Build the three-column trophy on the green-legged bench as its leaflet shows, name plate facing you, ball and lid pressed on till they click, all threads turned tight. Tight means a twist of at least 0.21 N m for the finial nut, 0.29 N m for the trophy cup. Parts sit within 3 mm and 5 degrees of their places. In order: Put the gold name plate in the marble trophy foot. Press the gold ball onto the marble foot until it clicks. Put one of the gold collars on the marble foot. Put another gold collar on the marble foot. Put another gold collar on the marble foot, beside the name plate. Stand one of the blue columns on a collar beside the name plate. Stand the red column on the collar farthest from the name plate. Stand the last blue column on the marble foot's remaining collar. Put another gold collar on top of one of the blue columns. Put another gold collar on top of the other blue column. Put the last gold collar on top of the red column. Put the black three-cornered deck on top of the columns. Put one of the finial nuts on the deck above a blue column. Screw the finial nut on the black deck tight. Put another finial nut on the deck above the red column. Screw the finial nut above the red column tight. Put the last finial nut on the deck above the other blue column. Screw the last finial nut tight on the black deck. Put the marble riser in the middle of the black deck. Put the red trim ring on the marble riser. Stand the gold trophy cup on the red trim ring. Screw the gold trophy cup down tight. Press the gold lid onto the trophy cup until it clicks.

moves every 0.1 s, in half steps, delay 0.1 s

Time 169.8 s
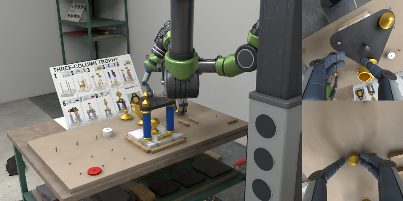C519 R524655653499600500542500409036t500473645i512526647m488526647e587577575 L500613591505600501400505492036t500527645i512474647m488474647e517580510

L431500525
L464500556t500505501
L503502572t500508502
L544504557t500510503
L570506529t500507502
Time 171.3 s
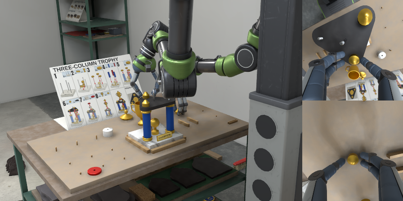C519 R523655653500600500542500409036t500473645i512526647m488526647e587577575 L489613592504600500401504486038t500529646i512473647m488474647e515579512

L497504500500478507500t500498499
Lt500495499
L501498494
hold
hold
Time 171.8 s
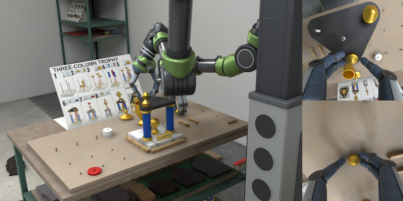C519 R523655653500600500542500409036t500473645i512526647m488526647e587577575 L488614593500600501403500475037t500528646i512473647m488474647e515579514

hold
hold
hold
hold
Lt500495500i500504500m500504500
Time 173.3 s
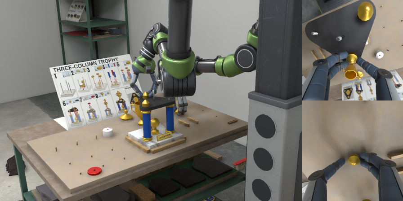C519 R523655653500600500542500409036t500473645i512526647m488526647e587577575 L488614593500600500400500492016t500516644i512481646m488485645e515579511

L501496494500574500500
L501496494500574500500i500525489
L501496494501576502500
L501496494501576502500
L499496496501576502500
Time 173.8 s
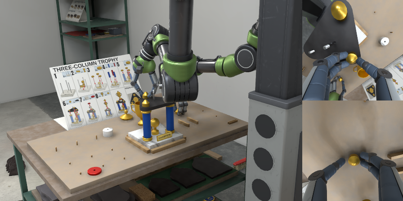C519 R523655653500600500542500409036t500473645i512526647m488526647e587577575 L488614594500600500406500535015t500516644i512481646m488486645e515581505

L498496494501572502500
L496496495501560502500
L496496495501546502500
L495496494500534500500i500527488m500515493
L495496494500530500500
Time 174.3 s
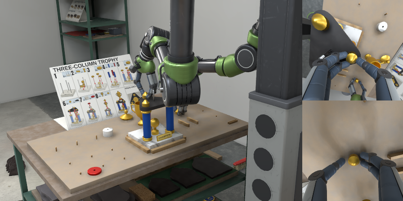C519 R523655653500600500542500409036t500473645i512526647m488526647e587577575 L488614594500600500430500571015t500516644i512480646m488487645e516582499

L500498497500496500500
hold
hold
hold
hold
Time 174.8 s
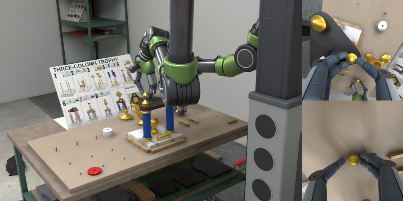C519 R523655653500600500542500409036t500473645i512526647m488526647e587577575 L488614594500600500428500570015t500516644i512480646m488487645e515582499

Rt500503501i500495500m500495500 Lt500480491i500521491m500512495
Rt500504501m500494500 Lt500493498i500508498m500504499
Rt500504500i500495500m500494500 Lt500501500i500499500m500499500
Rt500506500i500495500m500494500 Lt500502500i500498500m500498500
Rt500506500i500495500m500494500 Lt500503500i500497500m500497500
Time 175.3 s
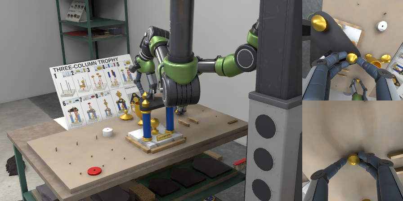C519 R523655653500600500542500409027t500477646i512521647m488520647e587577575 L488614594500600500428500570019t500518644i512478647m488485645e515582500

Rt500505500i500495500m500494500 Lt500503500i500496500m500496500
Rt500501500i500494500m500499500 Lt500513501i500488500m500484501
Rt500504498i500497499m500497498 L500500497t500513501i500485500m500483501
Rt500509496i500494497m500493497 Li500484500m500488501
Rt500514495i500491496m500489496 Lt500505500i500485499
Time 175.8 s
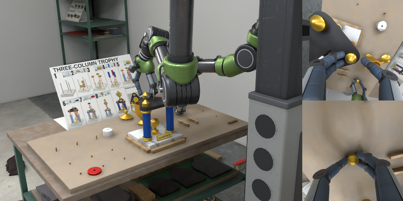C519 R523655653500600500542500409019t500481646i512518647m488517647e587577575 L488614594500600500428500570042t500530645i512473647m488470646e515582500

Rt500511496i500492497m500491497 Li500486499
Li500486499
R502494496m500490497 L504494492
R501480494 L500474493i500487500
R501462487500498500500 L490452493500498500500
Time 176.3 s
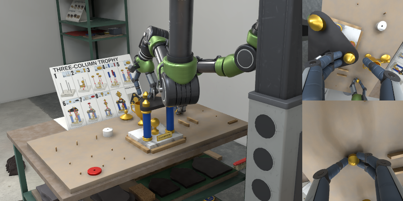C519 R523655653500600500542500409017t500483645i512517646m488517647e587577575 L488614594500600499428501570050t500533645i512466646m488467647e515582500

R496440461500492500500 L457440489500494500500
R491426433500488500500 L422448484499486498500
R486416404500482500500 L397494488499480498500i500498500
R484412388500480500500t500512496i500491497m500489496 L389544496500478500500i500508501
R482412382500478500500 L393590505500476500500i500511501
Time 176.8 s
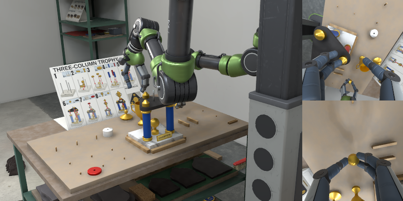C519 R522643643499600500547500412017t500483645i512517646m488517647e591579568 L477607593501600499424502564054t500533645i512457646m488467647e513581504

R482410380500478500500 L401612512501476502500
R484410378497476500500 L407624518502476503500i500505500
R484410378497476500500 L411628517502476503500
R483410377497476500500 L414628517502478503500
R481412378499476498500 L420624516502478503500
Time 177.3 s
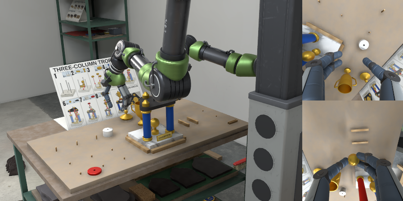C519 R518626620499600500560501420017t500483645i512517646m488517647e599582558 L457629596501600499414501551049t500533645i512467647m488467647e509580508

R480414376499476498500 L438608513502484503500
R479416375499478498500 L457586509502488503500
R476424374498478501500 L478556504
R476438377498480501500 L491528501
R479468399498484501500
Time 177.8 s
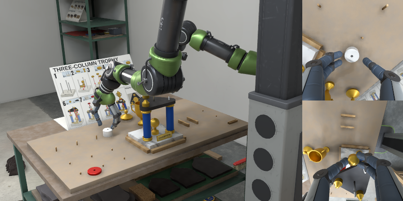C519 R513610596500600500572501430017t500483645i512517646m488517647e602582554 L447647598500600500410500543049t500533645i512467647m488467647e503577515

R485498427497488500500
R490512458
hold
hold
hold
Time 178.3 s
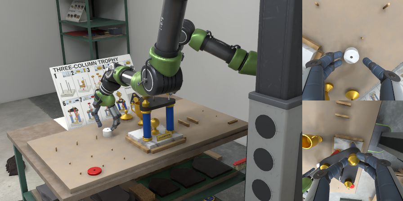C519 R510609585500600499576500435017t500483645i512517646m488517647e603582553 L447648598500600500410500543049t500533645i512467647m488467647e503577515

hold
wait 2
R502500499 L502502499
R500502497502500499500 L502506499
R500506497 L502510499
R502506496503500498500 L502512499
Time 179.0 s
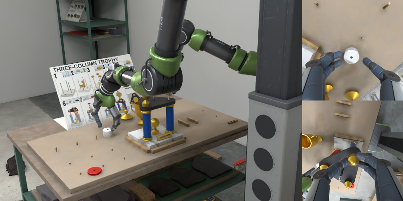C519 R510609584500600499576500435017t500483645i512517646m488517647e603582553 L447649598500600500410500543049t500533645i512467647m488467647e503577515

R502506496 L503514498
R502508496 L504512499
R500510497 L504512499
R502514499 L503510500
R502514499 L502510499
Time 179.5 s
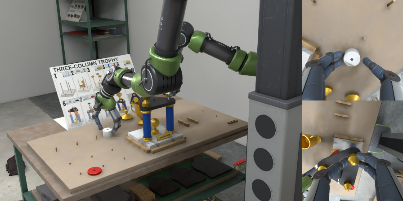C519 R510611584501600501576500435017t500483645i512517646m488517647e603582553 L447651598500600500410500543049t500533645i512467647m488467647e503577516

R502516499 L502510499
R502514499 L502510499
R502512499 L502508499
hold
hold
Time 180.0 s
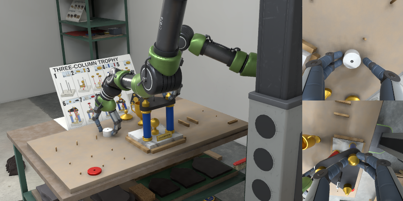C519 R510613584501600501576500435017t500483645i512517646m488516647e604582553 L447654598500600500410500543049t500533645i512467647m488467647e503577516

hold
R502498499
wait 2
R502500499
Rt500509497i500492497m500491497
Rt500503499i500497499m500497499
Rt500499500i500501500m500501500
Rt500498500i500502500m500502500
Rt500497500i500503500m500503500
Rt500496500i500504500m500504500
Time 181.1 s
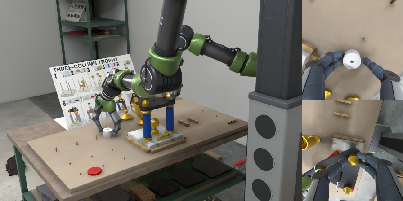C519 R510613584501600501576500435021t500481645i512519647m488519647e604582553 L447654598500600500410500543049t500533645i512467647m488467647e503577516

Rt500493500i500508500m500508500
Ri500506500
Rm500504500
Rt500498500i500501500
R504498499
R531492502496500498500
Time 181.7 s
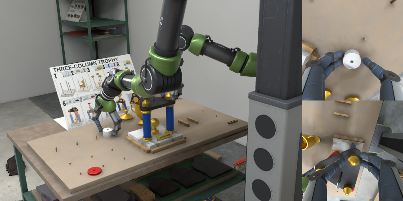C519 R510614584501600501576500435036t500473645i512526647m488526647e604582553 L447654598500600500410500543049t500533645i512467647m488467647e503577516

R562486500493500493500
R578486481
R572490456
R537496434
R496498426497498500500t500505500
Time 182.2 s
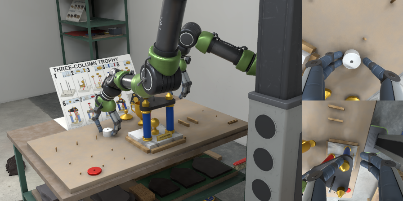C519 R519612583503600498576496435040t500469646i512526647m488526647e610582551 L447654598500600500410500543049t500533645i512467647m488467647e503577516

R453498452t500503500
R430500489t500501500
R437500533
R466500562t500498500
R511498566t500494501
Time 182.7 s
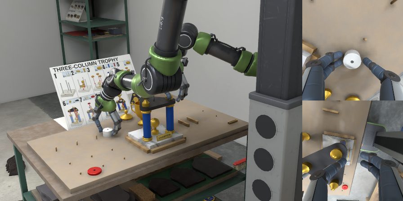C519 R512612576504600496577495436031t500479644i512526647m488526647e603582553 L447654598500600500410500543049t500533645i512467647m488467647e502577516

R554502555502500499500t500492502
R575504512
R574506469t500498501
R539504438500498500500
R496502426t500504499
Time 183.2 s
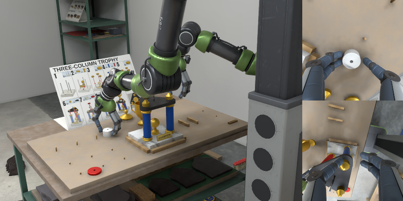C519 R520612582504600497577495436042t500467646i512526647m488526647e612582551 L447654599500600500410500543049t500533645i512467647m488467647e503577516

R454500449t500504499
R428500485
R439500532t500501500
R466500562
R512498568
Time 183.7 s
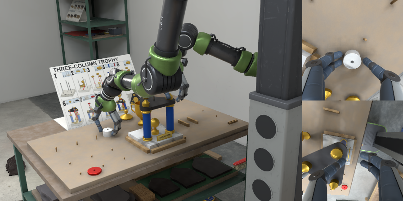C519 R513612575504600497577495437033t500476645i512526647m488526647e606582552 L447654598500600500410500543049t500533645i512467647m488467647e502577516

R555500552t500496501
R577502511500500500500t500498501
R575504468
R539502438
R499502427502498499500t500505499
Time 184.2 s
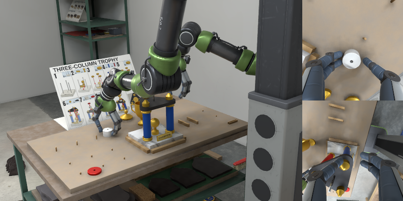C519 R520612582503600497577495437041t500468646i512526647m488526647e613582551 L447654599500600500410500543049t500533645i512467647m488467647e503577516

R454500449t500504499
R431500486
R439500532t500500499
R466498562t500498500
R512498568498498501500t500495501
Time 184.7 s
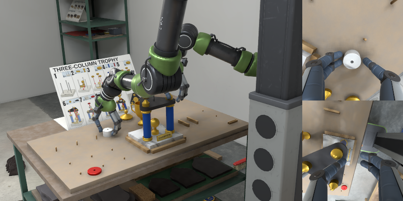C519 R513612575504600497578495438032t500477644i512526647m488526647e606582552 L447654598500600500410500543049t500533645i512467647m488467647e502577516

R555502552t500494502
R575504512t500495502
R575504468
R540502436t500502500
R501500426t500505499
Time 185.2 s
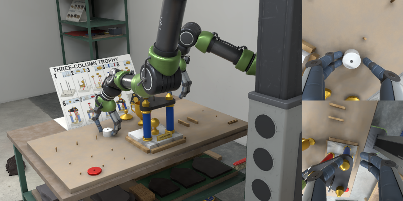C519 R519612583503600497578495438042t500467647i512526647m488526647e610582551 L447654599500600500410500543049t500533645i512467647m488467647e503577516

R455500448t500505499
R430500484
R438500530
R463500561500498500500
R512498568t500496501
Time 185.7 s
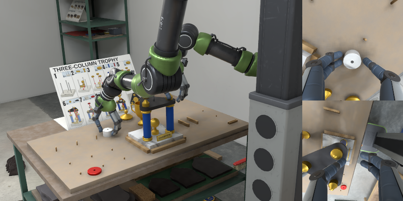C519 R513612575504600497579495438032t500477645i512526647m488526647e606582552 L447654598500600500410500543049t500533645i512467647m488467647e502577516

R554502555t500495501
R577502511t500496501
R577504470
R542500438t500502500
R501502426t500505499
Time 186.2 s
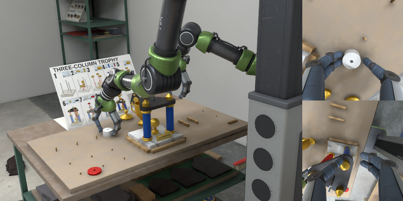C519 R519612583503600497579496439042t500467646i512526647m488526647e610582551 L447654599500600500410500543049t500533645i512467647m488467647e503577516

R455500448499498498500t500504499
R430500484
R438500530499498498500
R464500560500498500500
R512500568t500496501
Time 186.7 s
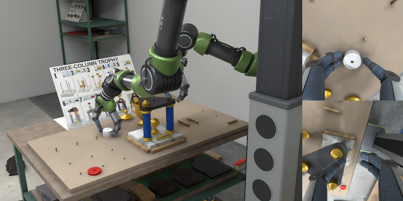C519 R513612575504600497579495439033t500477644i512526647m488526647e606582552 L447654598500600500410500543049t500533645i512467647m488467647e502577516

R554502555t500495502
R575502512t500496501
R577504470500500500500
R542500438t500502500
R502502427500498500500t500505500
